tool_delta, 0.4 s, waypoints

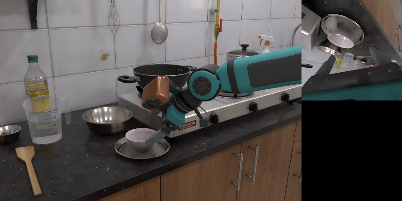R 2 338 798, -63 69 34, -9 37 -92, 106. Camera 1300, 0 31 95, 100 0 0

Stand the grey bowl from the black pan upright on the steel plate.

R482489438500500500504
